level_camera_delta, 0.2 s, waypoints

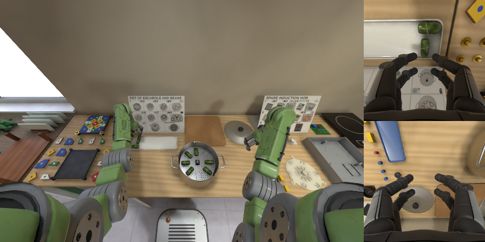R 412 625 342, 0 100 0, -100 0 0, 43, tips 18 -30 146, 18 30 146, -18 30 146, -18 -30 146. L -334 735 507, 1 100 7, -100 0 3, 29, tips 18 23 146, 18 -23 146, -18 -23 146, -18 23 146. Base. Head 0 49. Camera 827, 0 76 65, 100 0 0

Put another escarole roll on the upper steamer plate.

R501500500500500500501t500499501i500500501m500500501r500500501 L500519494500500500501t500500500i500501500m500501500r500500500 B500500500 E499500
